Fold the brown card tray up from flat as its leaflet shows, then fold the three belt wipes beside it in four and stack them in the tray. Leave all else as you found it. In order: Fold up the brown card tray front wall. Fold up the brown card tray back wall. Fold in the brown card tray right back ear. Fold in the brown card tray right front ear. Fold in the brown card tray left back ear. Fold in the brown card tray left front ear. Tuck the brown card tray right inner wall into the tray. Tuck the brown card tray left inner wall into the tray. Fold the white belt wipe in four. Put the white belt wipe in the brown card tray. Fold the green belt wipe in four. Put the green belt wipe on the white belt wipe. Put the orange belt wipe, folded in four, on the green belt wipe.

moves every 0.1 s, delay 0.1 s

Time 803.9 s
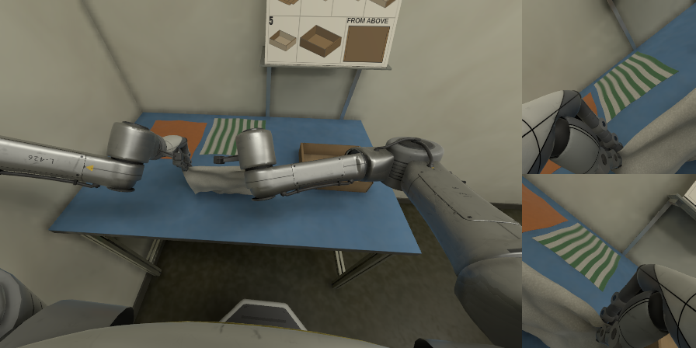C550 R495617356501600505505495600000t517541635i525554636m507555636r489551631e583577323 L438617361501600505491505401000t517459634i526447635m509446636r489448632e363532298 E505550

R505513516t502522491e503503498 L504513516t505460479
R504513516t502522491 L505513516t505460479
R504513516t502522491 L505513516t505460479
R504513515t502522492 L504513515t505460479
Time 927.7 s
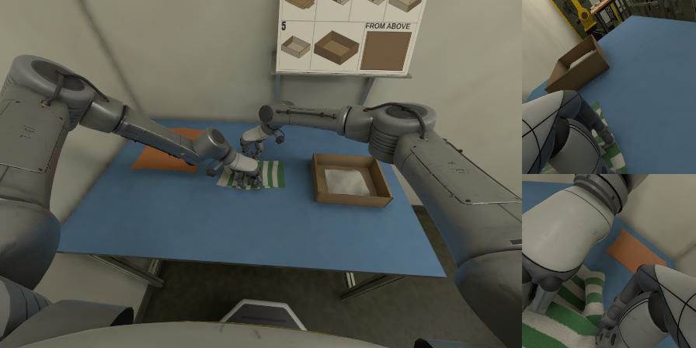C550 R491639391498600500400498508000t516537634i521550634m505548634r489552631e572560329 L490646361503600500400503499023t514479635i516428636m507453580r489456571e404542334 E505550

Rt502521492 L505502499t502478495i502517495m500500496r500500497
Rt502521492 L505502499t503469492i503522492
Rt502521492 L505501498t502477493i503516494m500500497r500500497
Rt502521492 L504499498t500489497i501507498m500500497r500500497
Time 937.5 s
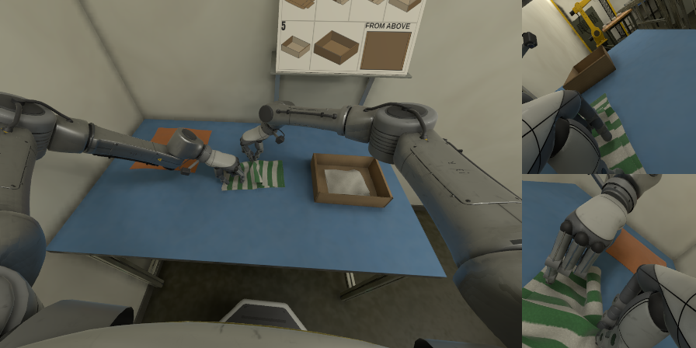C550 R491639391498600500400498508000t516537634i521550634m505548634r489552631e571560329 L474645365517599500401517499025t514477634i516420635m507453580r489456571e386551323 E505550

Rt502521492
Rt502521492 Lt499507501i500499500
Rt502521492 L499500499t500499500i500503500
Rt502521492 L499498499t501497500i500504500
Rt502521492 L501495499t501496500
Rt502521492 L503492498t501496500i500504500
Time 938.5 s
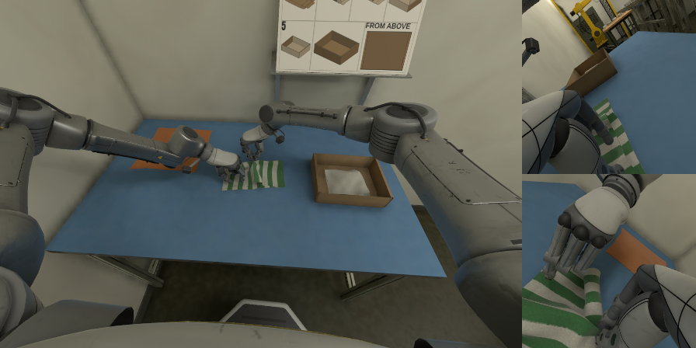C550 R491639391498600500400498508000t516537634i521550634m505548634r489552631e572560329 L477642364517599500401517499015t515472634i517427635m507453580r489456571e387549324 E505550

Rt502521492 L520494493500499502500t500499500i499501500m500501500r500501500
Rt502521492 L520497494500497505500t500496499i500505499m500501500r500500499
Rt502521492 L520499495500495507500t499504501i499496501m500500502r500500501
Rt502521492 L520500494500495507500
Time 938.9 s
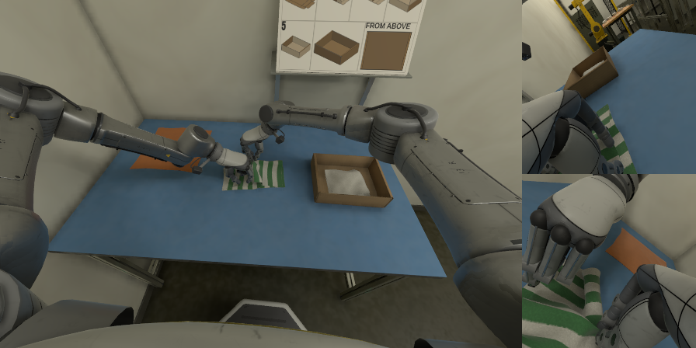C550 R491639391498600500400498508000t516537634i521550634m505548634r489552631e572560329 L485641362511599500401511495009t516468633i517432635m507454580r489457570e394543328 E505550

Rt502521492 L520501494500496506500
Rt502521492 L519503496500497505500
Rt502521492 L516504498500498504500
Rt502521492 L512505499
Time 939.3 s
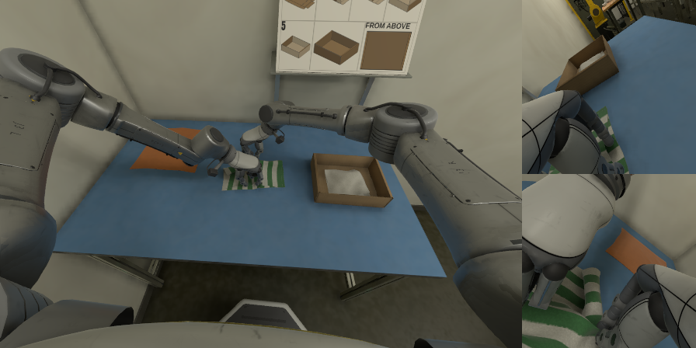C550 R491639391498600500400498508000t516537634i521550634m505548634r489552631e571560329 L493643360503600500401503490013t515470634i516429635m507453580r489457571e404539333 E505550

Rt502521492 L507503499
Rt502521492 L503501499
Rt502521492
Rt502521492
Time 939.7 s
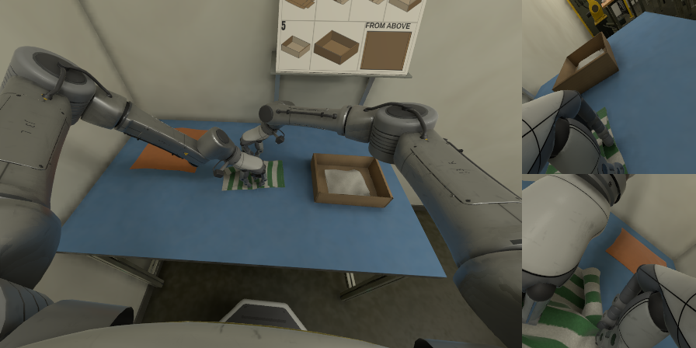C550 R491639390498600500400498508000t516537634i521550634m505548634r489552631e571560329 L495644360503600500401503490013t515470634i516429635m507453580r489457571e406539334 E505550

Rt502521492
Rt502521492 L500501500
Rt502521492 L500503502
Rt502521492 L501504502
Rt502521492 L501504502
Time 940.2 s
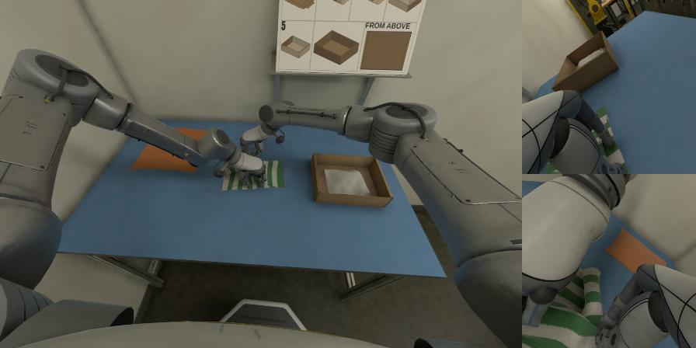C550 R491639390498600500400498508000t516537634i521550634m505548634r489552631e571560329 L494645361503600500401503490013t515470634i516429635m507453580r489457571e406541334 E505550

Rt502521492 L501504501
Rt502521492 L501503499
Rt502521492 L500502499
Rt502521492 L500503499
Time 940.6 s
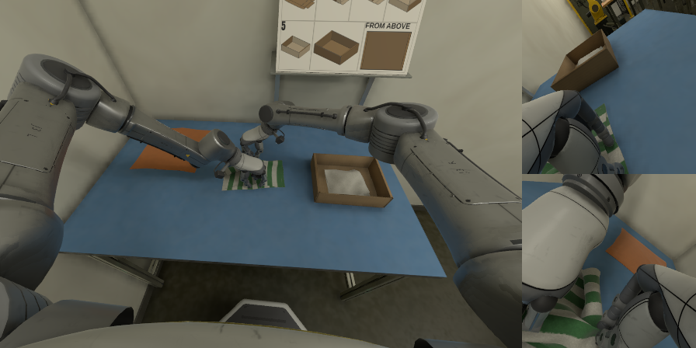C550 R491639391498600500400498508000t516537634i521550634m505548634r489552631e571560329 L495647362503600500401503490013t515471634i516429635m507453580r489457571e406542335 E505550

Rt502521492
Rt502521492 Li500499500
Rt502521492
Rt502521492 Li500498501
Rt502521492 Li500497501
Rt502521492 Lt501496500i500502500
Rt502521492 L501503499i500504500
Rt502521492 L502503499t501495500
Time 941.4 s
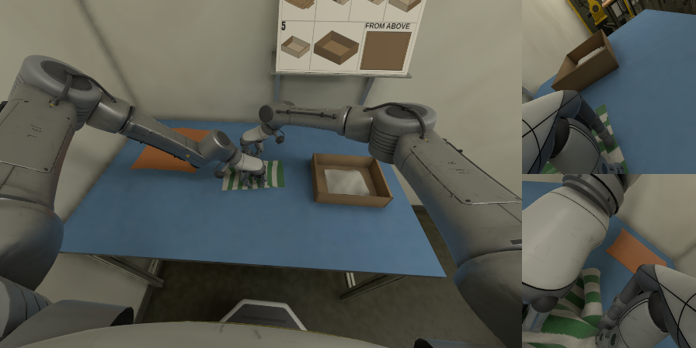C550 R491639391498600500400498508000t516537634i521550634m505548634r489552631e571560329 L495647362504600501401504490012t515470634i517430635m507453580r489457571e407543335 E505550

Rt502521492 L503503499t501495500i500504500
Rt502521492 L503503499t501495500i500504500
Rt502521492 L503503499t501494500i500504500
Rt502521492 L503503499t500498499i500504500
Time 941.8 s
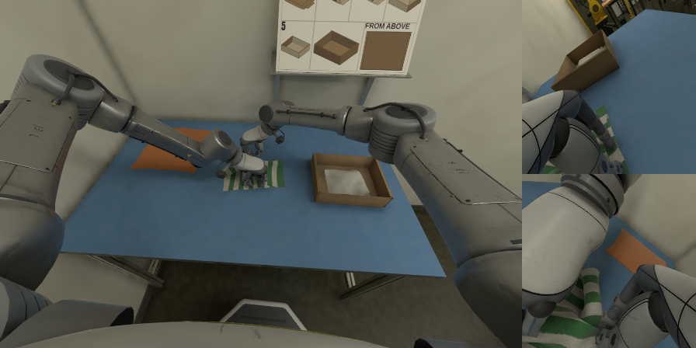C550 R491639391498600500400498508000t516537634i521550634m505548634r489552631e571560329 L496646362503600500401503490009t515469635i517434635m507453580r489457571e408542335 E505550

Rt502521492 L504503499i500505500
Rt502521492 L504503499500500500500i501505500
Rt502521492 L503503499i500505500
Rt502521492 L502503498i500504500
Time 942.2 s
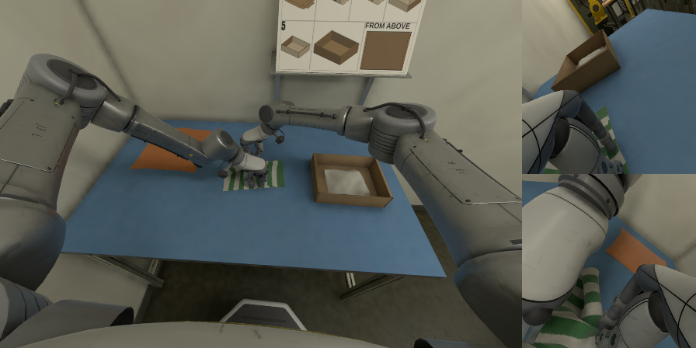C550 R491639391498600500400498508000t516537634i521550634m505548634r489552631e571560329 L497646362504600500401504489004t516467634i517441635m507453580r489457571e408542336 E505550

Rt502521492 L502503498i501504500
Rt502521492 Li501504500
Rt502521492 Lt500501500i501504499
Rt502521492 L500503498i501504499
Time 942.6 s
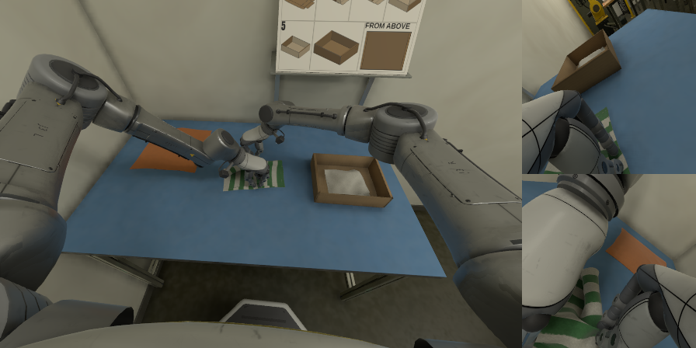C550 R491639391498600500400498508000t516537634i521550634m505548634r489552631e571560329 L498646362504600501401504489002t516467634i518445635m507453580r489457571e409543336 E505550

Rt502521492 Lt501491498i501508497m500500499
Rt502521492 Lt502476492i504522490m500500497r500500497
Rt502521492 Lt504465485i507533480m500500496
Rt502521492 Lt504468484i507532479r500500497
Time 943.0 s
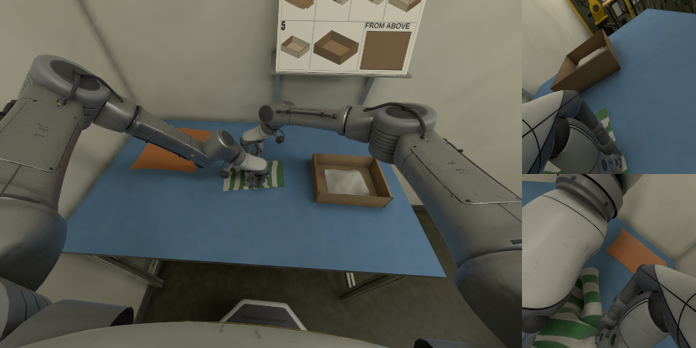C550 R491639391498600500400498508000t516537634i521550634m505548634r489552631e571560329 L498647362504600500401504489000t517460632i519450634m507453578r489456569e409543336 E505550

Rt502521492 Lt503468485m500500497r500500497
Rt502521492 Lt504468484i507532479m500500497r500500497
Rt502521492 Lt504467484i507533479m500500497r500500497
Rt502521492 Lt503468485m500500497r500499497
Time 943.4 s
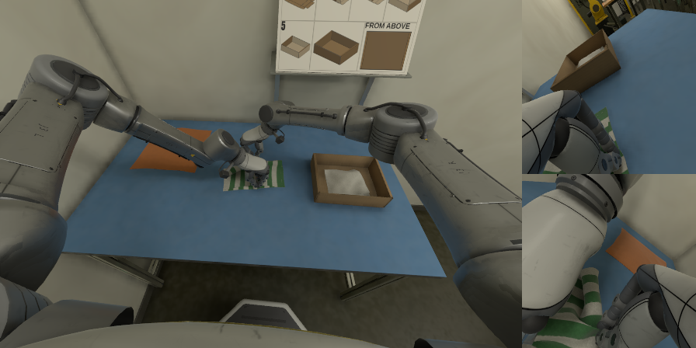C550 R491639391498600500400498508000t516537634i521550634m505548634r489552631e571560329 L498647362504600500401504489000t517459632i519450634m507453574r489456565e409543336 E505550

Rt502521492 L499500498t503473488i506527484m500500499r500500499
Rt502521492 L500498498t499494497i501501497m500500503r500500503
Rt502521492 L500495498t496518502i497472503m500500507r500501506
Rt502521492 L500492497t496526502i498469502m500500507r500501506
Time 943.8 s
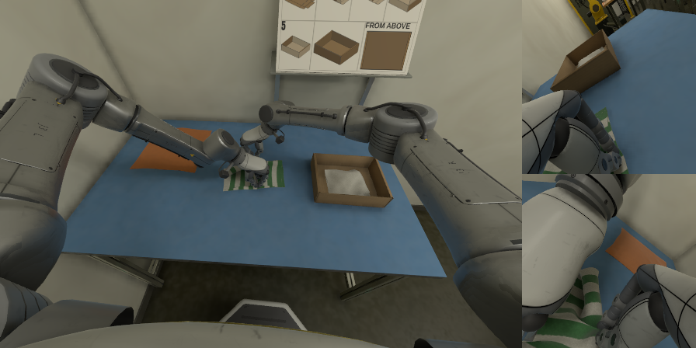C550 R491639390498600500400498508000t516537634i521550634m505548634r489552631e571560329 L498646362503600500401503490000t517461632i519443634m507453576r489457567e409542336 E505550

Rt502521492 L500491497t496523502i497470501r500500504
Rt502521492 L500493497i499486499
Rt502521492 L500495497500500499500i500495499
Rt502521492 L500497498
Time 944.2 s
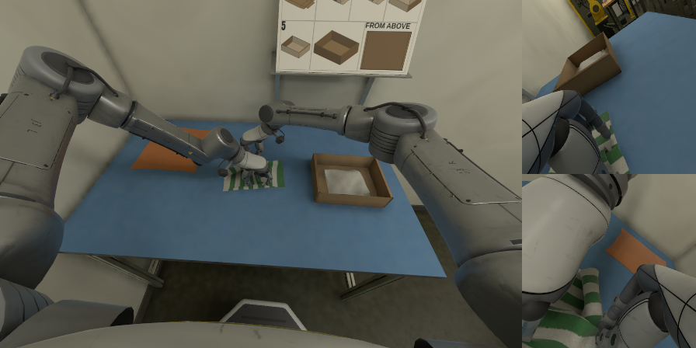C550 R491639391498600500400498508000t516537634i521550634m505548634r489552631e571560329 L498643361504600501401504489034t513484634i516414635m507453580r489457571e408539335 E505550

Rt502521492 L500498498500501498500
Rt502521492 L499498498500502496500
Rt502521492 L498499498501502495500
Rt502521492 L498499499501501496500
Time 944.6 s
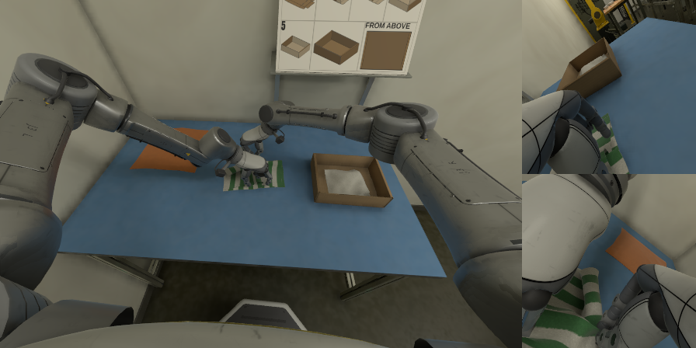C550 R491639390498600500400498508000t516537634i521550634m505548634r489552631e571560329 L497643361509600501401509492034t513484634i517414635m507453580r489457571e404543333 E505550

Rt502521492 L498499498500501496500
Rt502521492 L498499498500501496500
Rt502521492 L499498499500502495500
Rt502521492 L499499498500502495500
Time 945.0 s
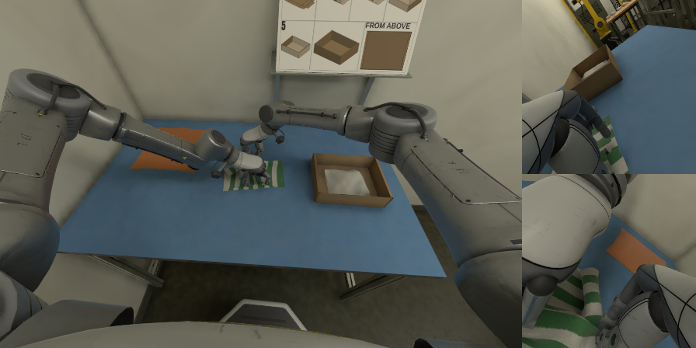C550 R491639390498600500400498508000t516537634i521550634m505548634r489552631e571560329 L497642360515599501401515494034t513484634i517414635m507453580r489457571e399548331 E505550

Rt502521492 L498499498501501496500
Rt502521492 L499499498501501496500
Rt502521492 L500500499500502496500
Rt502521492 L499502500
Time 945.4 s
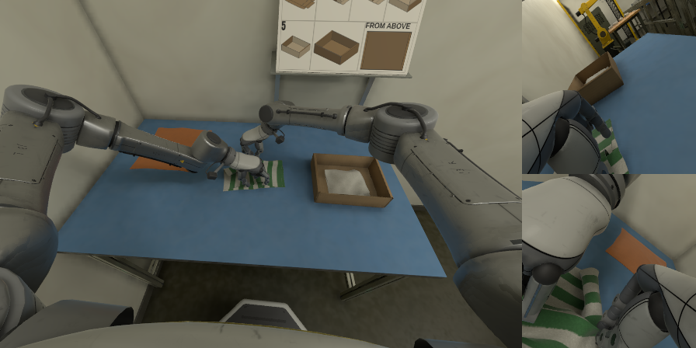C550 R491639391498600500400498508000t516537634i521550634m505548634r489552631e572560329 L496643360521598501402521496034t513484634i517414635m507453580r489457571e395553329 E505550

Rt502521492 L500502501500500499500
Rt502521492 L501502500
Rt502521492 L501501500
Rt502521492
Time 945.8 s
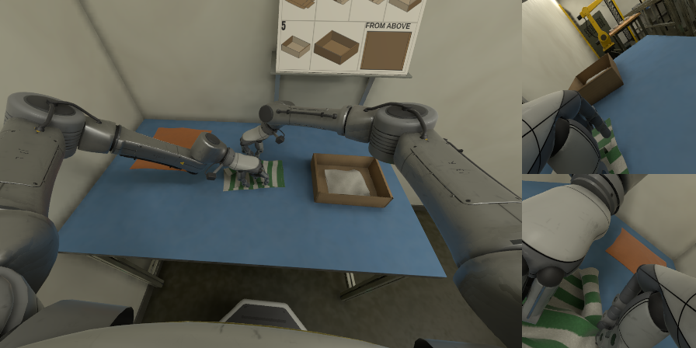C550 R491639390498600500400498508000t516537634i521550634m505548634r489552631e571560329 L496644361522598501403522496034t513484634i517414635m507453580r489457571e395555328 E505550

Rt502521492
Rt502521492
Rt502521492
Rt502521492 L501500498
Rt502521492 L501502497
Rt502521492 L501503498
Rt502521492 L501503499
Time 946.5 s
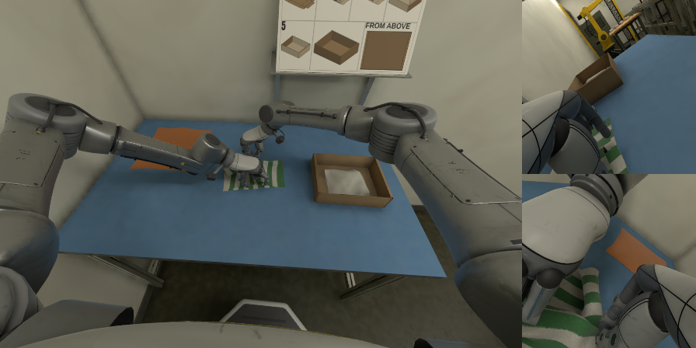C550 R491639391498600500400498508000t516537634i521550634m505548634r489552631e571560329 L496644360522598501403522496034t513484634i517414635m507453580r489457571e395556328 E505550

Rt502521492
Rt502521492 L501502499
Rt502521492 L500502499
Rt502521492 L499501499
Rt502521492 L497501499
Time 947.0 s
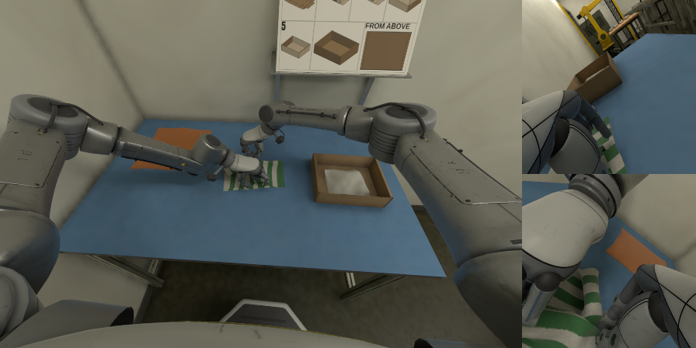C550 R491639391498600500400498508000t516537634i521550634m505548634r489552631e571560329 L496645361522598501402522496033t513483634i517414635m507453580r489457571e395556329 E505550

Rt502521492 L495501499
Rt502521492 L494501499t500503499
Rt502521492 L493501499t499505499
Rt502521492 L493500500t499505500
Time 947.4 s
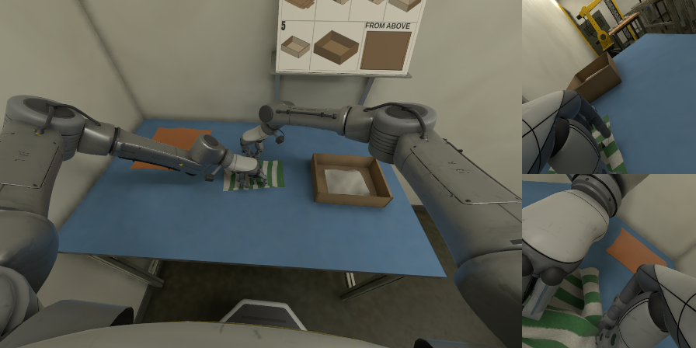C550 R491639391498600500400498508000t516537634i521550634m505548634r489552631e571560329 L494645361522598501402522496031t513481633i517414635m507453580r489457571e393556327 E505550

Rt502521492 L493500500t499506501
Rt502521492 L494500499
Rt502521492 L496500499t499506501
Rt502521492 L497500499
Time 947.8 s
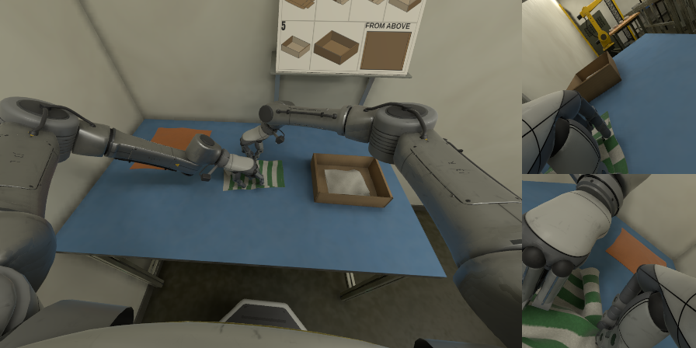C550 R491639391498600500400498508000t516537634i521550634m505548634r489552631e571560329 L491645361522598501403522496032t513482634i517414635m507453580r489457571e391556326 E505550

Rt502521492 Lt499507500
Rt502521492
Rt502521492 L500501499
Rt502521492 Lt499507500i500499500
Rt502521492 L501501499t498510500i499497500
Rt502521492 L501500499500499500500t498511500
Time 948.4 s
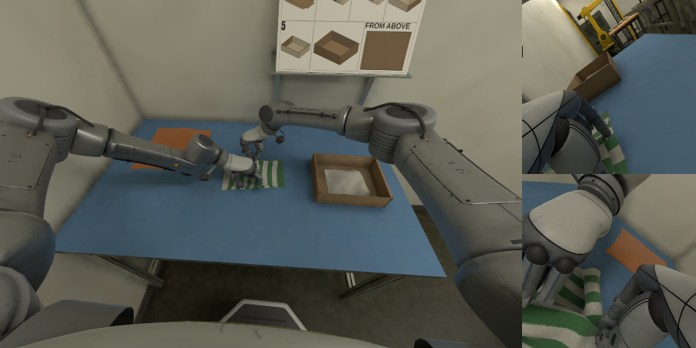C550 R491639391498600500400498508000t516537634i521550634m505548634r489552631e571560329 L490645361522598501403522496034t513483634i517414635m507453580r489457571e391556326 E505550

Rt502521492 L502501499500498501500i500498500
Rt502521492 L502501499500499502500t498510500
Rt502521492 L503502499500500504500
Rt502521492 L502503499500500506500
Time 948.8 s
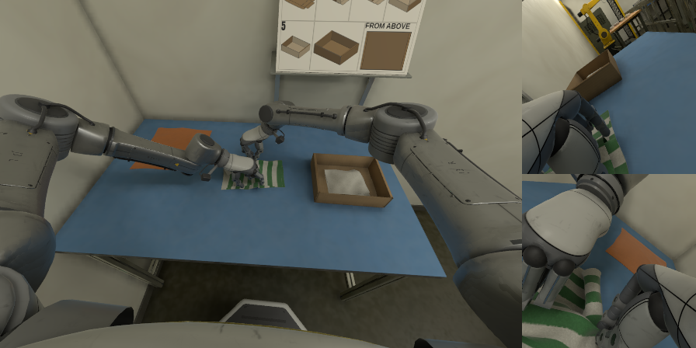C550 R491639391498600500400498508000t516537634i521550634m505548634r489552631e571560329 L491645361520598501402520495039t512488634i516411635m507453580r489457571e393554328 E505550

Rt502521492 L502503499500500507500t499507500
Rt502521492 L501504499499500507500
Rt502521492 L501503499499500507500t499506500
Rt502521492 L501503499500500506500t499505500
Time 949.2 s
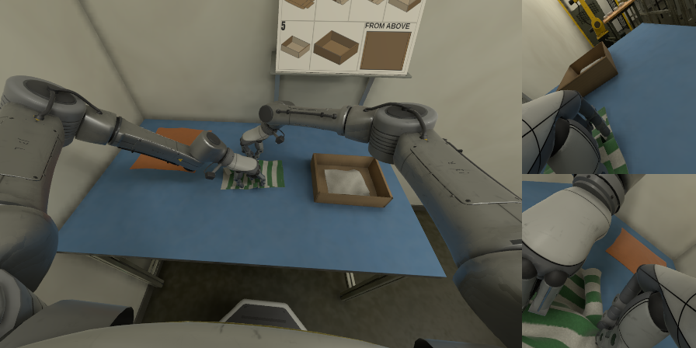C550 R491639391498600500400498508000t516537634i521550634m505548634r489552631e571560329 L492646361510600500401510495040t512489634i516411635m507453580r489457571e400546332 E505550

Rt502521492 L501503499500500505500
Rt502521492 L500503500500499504500t499504500
Rt502521492 Lt500503500
Rt502521492
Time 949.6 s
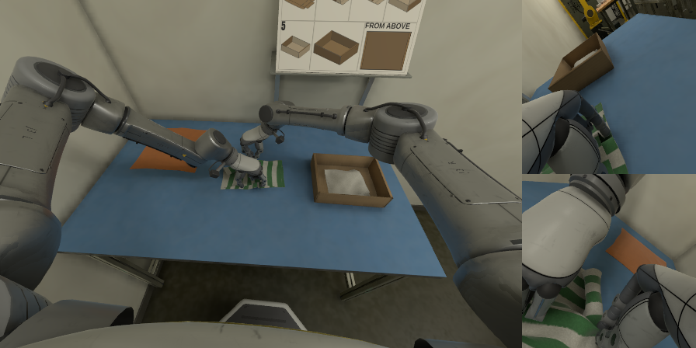C550 R491639391498600500400498508000t516537634i521550634m505548634r489552631e571560329 L492647361503600500400503494041t512489634i516411635m507453580r489457571e405542334 E505550

Rt502521492 L499501499500500500500
Rt502521492 Lt500503500
Rt502521492 L500501499t499506500
Rt502521492 Lt500501500i500504500
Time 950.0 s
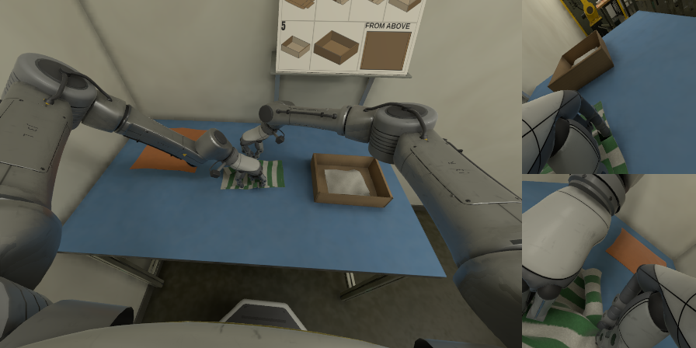C550 R491639391498600500400498508000t516537634i521550634m505548634r489552631e571560329 L491647361502600500400502493040t512488634i516411635m507453580r489457571e405542334 E505550

Rt502521492 L501501499t500498500i500505500
Rt502521492 L502501499i500505500
Rt502521492 Lt501497500i500505500
Rt502521492 L503501499i500504500
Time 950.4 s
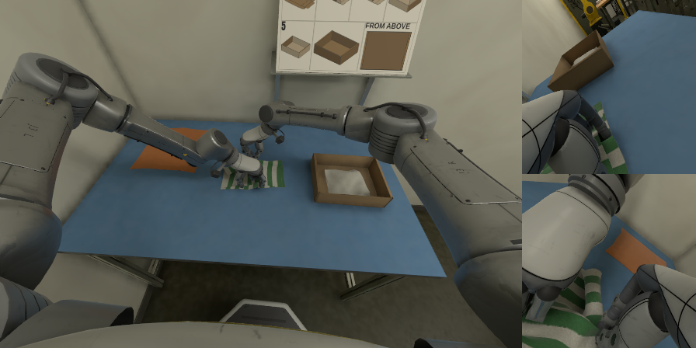C550 R491639391498600500400498508000t516537634i521550634m505548634r489552631e571560329 L492647361502600500400502493037t512488634i516417635m507453580r489457571e406541334 E505550

Rt502521492 Li500504500
Rt502521492 L503501499i500504500
Rt502521492 L503501499i500504500
Rt502521492 L503501500i500504500
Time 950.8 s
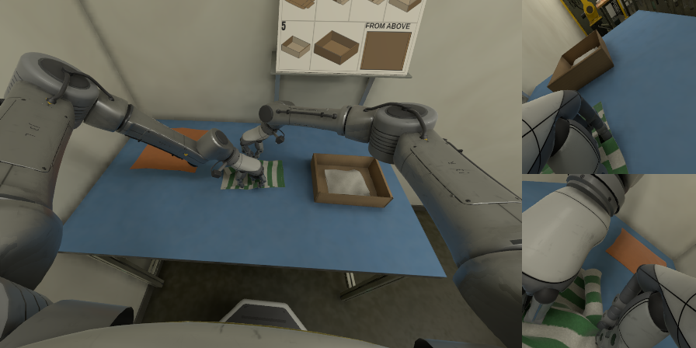C550 R491639391498600500400498508000t516537634i521550634m505548634r489552631e571560329 L493647361502600500400502493037t512490634i516421635m507453580r489457571e406541335 E505550

Rt502521492 L504501500t500499500i500504500
Rt502521492 Li500505500
Rt502521492 L503501499i500505500
Rt502521492 L503501499t500498500i500505500
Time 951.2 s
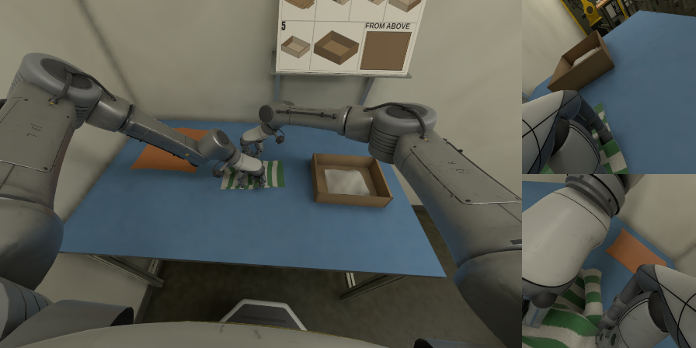C550 R491639391498600500400498508000t516537634i521550634m505548634r489552631e571560329 L493647362502600500400502493037t512492634i516425635m507453580r489457571e407542335 E505550

Rt502521492 L503501499i500505500
Rt502521492 L503501499i500505500
Rt502521492 Li500506500
Rt502521492 L502501499i500506500
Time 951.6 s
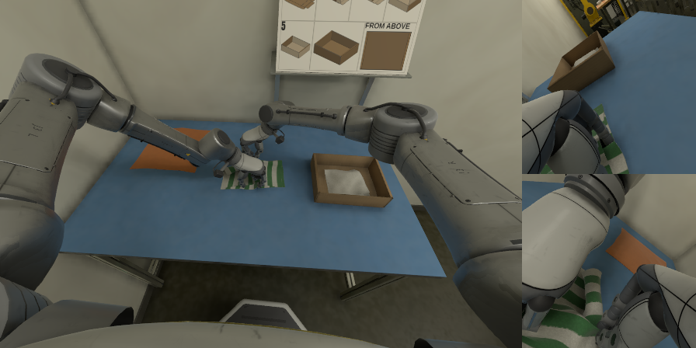C550 R491639391498600500400498508000t516537634i521550634m505548634r489552631e571560329 L494647361503600500400503494035t512492634i516429636m507453580r489457571e407542335 E505550

Rt502521492 L502502499i500507499
Rt502521492 L502502499t500499500i501508499
Rt502521492 L502502499500500500500t501495500i501504499
Rt502521492 L502502499t501479499i503518494m500500498r500500498
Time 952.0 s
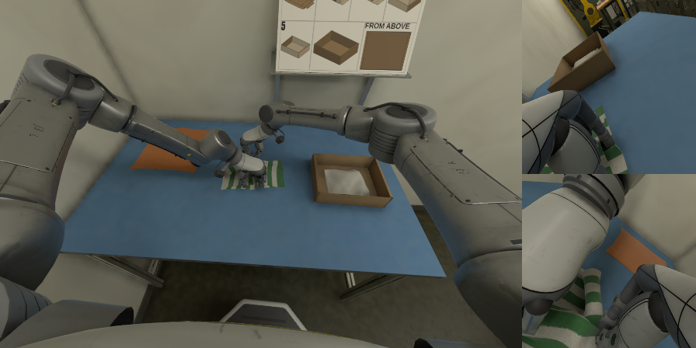C550 R491639391498600500400498508000t516537634i521550634m505548634r489552631e571560329 L495647362503600500400503494032t512491634i517433636m507453580r489457571e407542335 E505550

Rt502521492 L502502499t503464494i506531486m500500496r500500497
Rt502521492 Lt504455490i507534482r500500497
Rt502521492 L505502499t504462489i505522488m500500497r500500497
Rt502521492 L504500499t502474490i503515492m500500497r500500497
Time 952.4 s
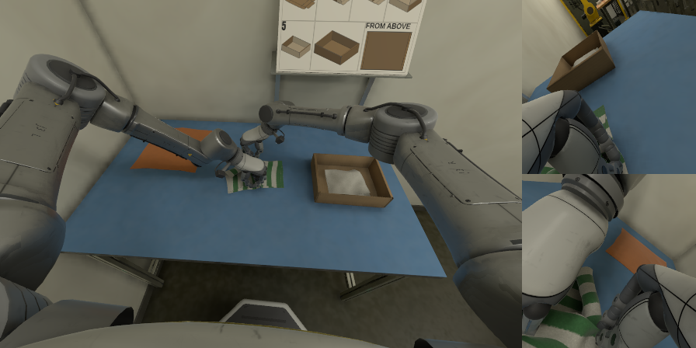C550 R491639391498600500400498508000t516537634i521550634m505548634r489552631e572560329 L496647362503600500400503494000t516467632i521459626m507453576r489456568e409542335 E505550

Rt502521492 L504500499t498508502i496480509m500500504r500500504
Rt502521492 L503500499500500499500t498510502i496482509
Rt502521492 L503501499t496524501i497486508
Rt502521492 Lt496524501
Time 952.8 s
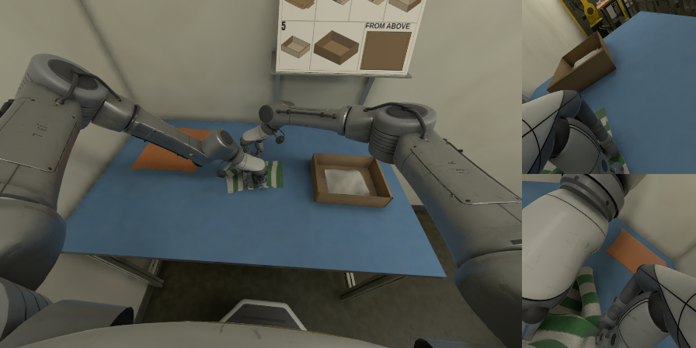C550 R491639391498600500400498508000t516537634i521550634m505548634r489552631e571560329 L497647362503600500400503494008t515473633i518445635m507453580r489457571e409542336 E505550

Rt502521492 Li500502500
Rt502521492 L499502499i500502499
Rt502521492 Lt500497500i501504499
Rt502521492 Lt502478496i504519491m500500497r500500497
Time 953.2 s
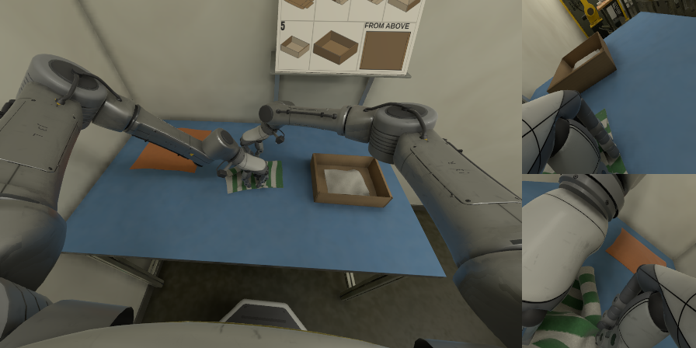C550 R491639391498600500400498508000t516537634i521550634m505548634r489552631e571560329 L497647362503600500400503494014t513482634i519450634m507453580r489456571e409542336 E505550

Rt502521492 Lt503464490i506530482
Rt502521492 Lt505459486i507529479m500500496r500500497
Rt502521492 Lt503466487i504519485m500500497r500500497
Rt502521492 Lt499501502i497486507m500500503r500500502
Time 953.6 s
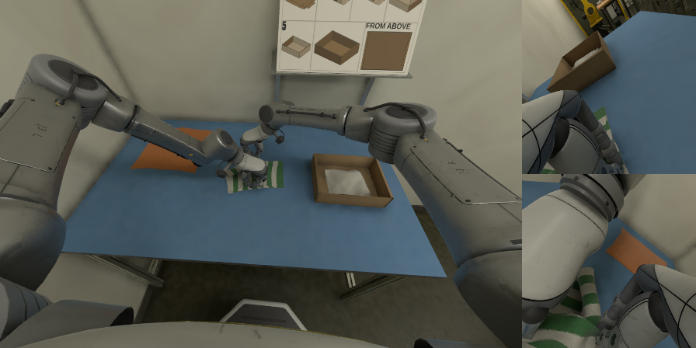C550 R491639391498600500400498508000t516537634i521550634m505548634r489552631e572560329 L496647362503600500400503493000t515471632i522464627m507453576r489456568e409542336 E505550

Rt502521492 Lt501486498i500499501m500500503r500500502
Rt502521492 Lt500498501i498488506m500500504r500500504
Rt502521492 Lt501483496i501506497m499500500r499500500
Rt502521492 L501499499500500500500t503469489i504519488m500500497r500500497
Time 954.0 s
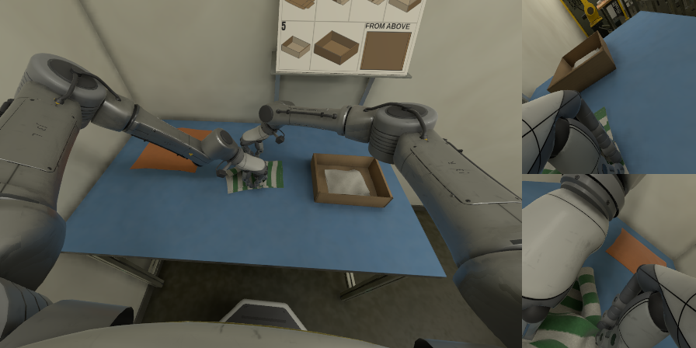C550 R491639391498600500400498508000t516537634i521550634m505548634r489552631e571560329 L496647362503600500400503493000t515471634i520457631m507453579r489457571e409542336 E505550

Rt502521492 Lt504461483i506528480
Rt502521492 Lt504464484i506526481m500500497r500500497
Rt502521492 L501499499t504464484m500500497r500500497
Rt502521492 Lt505463484m500500497r500500497
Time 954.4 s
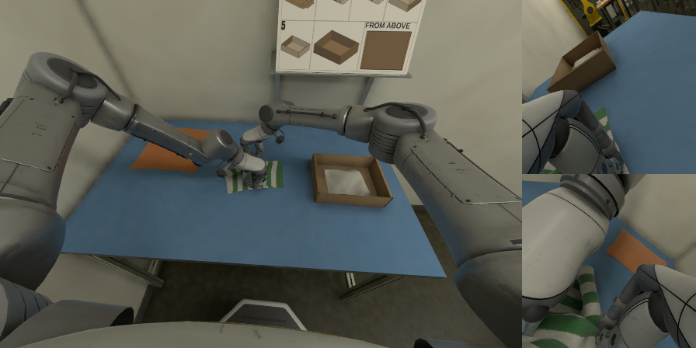C550 R491639390498600500400498508000t516537634i521550634m505548634r489552631e571560329 L496647362503600500400503493000t516467633i521459630m507453575r489456566e409542335 E505550

Rt502521492 Lt505462483m500500497r500499497
Rt502521492 L500501499500500498500t505462483m500500497r500499497
Rt502521492 L500501499500500497500t505462483m500500497r500499497
Rt502521492 L498501499t505462483m500500497r500499498
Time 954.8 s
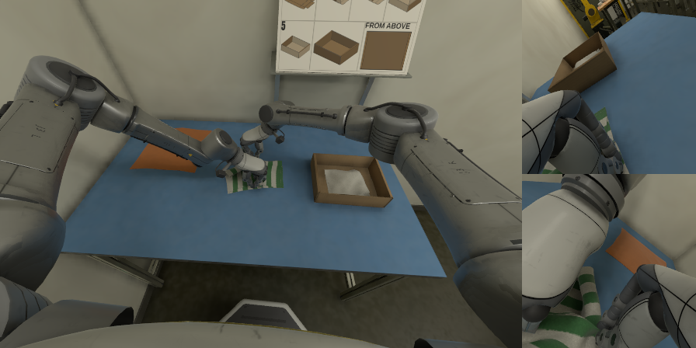C550 R491639391498600500400498508000t516537634i521550634m505548634r489552631e571560329 L496647362505600500400505493000t516466634i520459630m507453571r489455562e407544335 E505550

Rt502521492 L497502499500501499500t505462483m500499497r500499499
Rt502521492 L495502499t505463483r500498499
Rt502521492 L492502499500501500500t505463483m500499499
Rt502521492 L490502499500502500500t505463483
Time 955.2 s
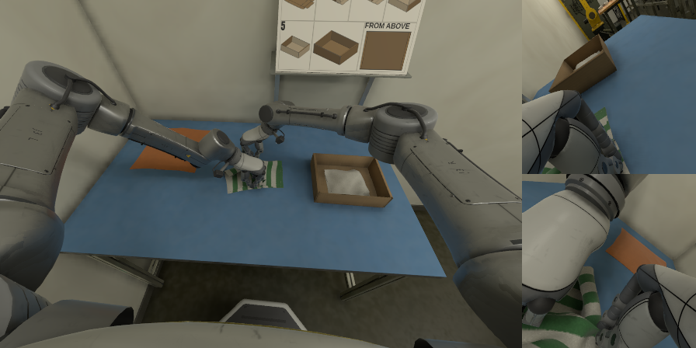C550 R491639391498600500400498508000t516537634i521550634m505548634r489552631e571560329 L494647362506600500400506495000t516465633i520458631m507452568r489453560e405545334 E505550

Rt502521492 L489501499t505463483
Rt502521492 L489501499500502500500t505463483
Rt502521492 L489502499t505463483
Rt502521492 L489502499500502501500t505463483
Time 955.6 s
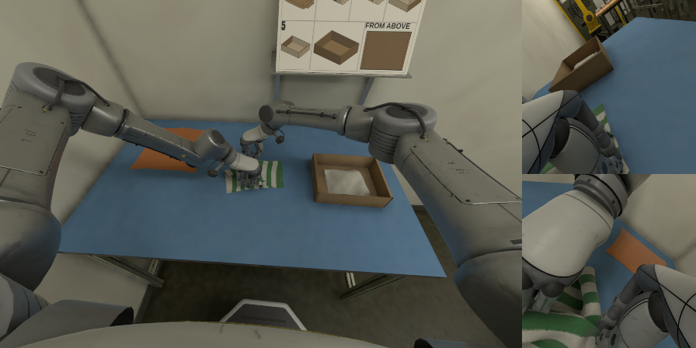C550 R491639391498600500400498508000t516537634i521550634m505548634r489552631e571560329 L490647362506600500400506497000t516465633i520458631m507452568r489453560e402545333 E505550

Rt502521492 L489501499t505463483
Rt502521492 L490501499500502500500t505463483
Rt502521492 L491501499t505463483
Rt502521492 L492501499500501500500t505463483
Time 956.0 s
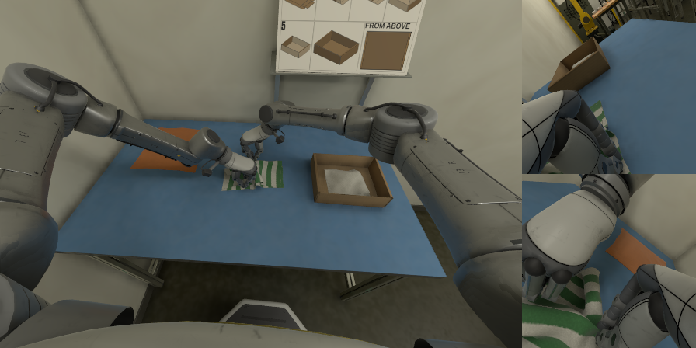C550 R491639391498600500400498508000t516537634i521550634m505548634r489552631e571560329 L486647362506600500400506500000t516466633i520458631m507452568r489453560e399545331 E505550

Rt502521492 L493502500t505463483
Rt502521492 Lt505463483
Rt502521492 Lt505463483
Rt502521492 Lt505463483
